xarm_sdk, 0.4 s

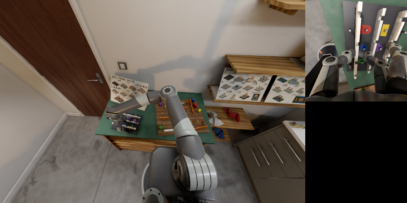R 376 465 924, 10 -2 -100, 98 -15 10, 1, tips 0 -12 175, 30 94 176, 0 13 177, -30 94 176. Base. Camera 14 164 1795, 60 6 -79, 9 -100 0
arm.set_servo_cartesian([375.8, 465.5, 924.1, 174.5, 0.1, 81.4])
arm.set_gripper_position(7)
arm.move_thumb(0.0, -12.0, 175.0)
arm.move_index(30.3, 94.0, 176.0)
arm.move_middle(0.0, 12.5, 177.1)
arm.move_ring(-30.3, 94.0, 176.0)
base.move(0.0, 0.0, 0.0)

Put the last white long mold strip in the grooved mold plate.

arm.set_servo_cartesian([375.1, 466.4, 908.1, 173.0, -0.3, 81.4])
arm.set_gripper_position(0)
arm.move_thumb(0.0, 9.5, 163.6)
arm.move_index(30.3, 94.1, 176.0)
arm.move_middle(0.0, -20.1, 158.6)
arm.move_ring(-30.3, 94.1, 176.0)
base.move(0.1, 0.0, 0.0)
